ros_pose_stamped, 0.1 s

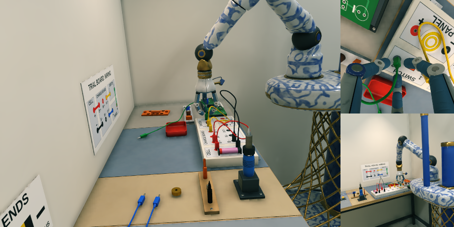R 508 82 875, 0 0 -100, 0 100 0, 29, tips 0 -23 147, 19 11 146, -19 11 146. Base. Camera 617 1180 1234, 4 -95 -31, -100 -2 -8
pose: {position: {x: 0.5080, y: 0.0818, z: 0.8747}, orientation: {x: 0.001, y: 1.000, z: 0.001, w: 0.000}}
gripper: {position: 0.0286}
thumb: {thumb_x: 0.0000, thumb_y: -0.0229, thumb_z: 0.1468}
index: {index_x: 0.0191, index_y: 0.0110, index_z: 0.1465}
middle: {middle_x: -0.0189, middle_y: 0.0111, middle_z: 0.1463}
base: {forward: 0.0000, left: 0.0000, turn_left: 0.000}

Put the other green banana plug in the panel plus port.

pose: {position: {x: 0.5081, y: 0.0818, z: 0.8746}, orientation: {x: 0.001, y: 1.000, z: 0.001, w: 0.001}}
gripper: {position: 0.0315}
thumb: {thumb_x: 0.0000, thumb_y: -0.0238, thumb_z: 0.1469}
index: {index_x: 0.0208, index_y: 0.0120, index_z: 0.1467}
middle: {middle_x: -0.0205, middle_y: 0.0122, middle_z: 0.1465}
base: {forward: 0.0002, left: 0.0000, turn_left: 0.000}
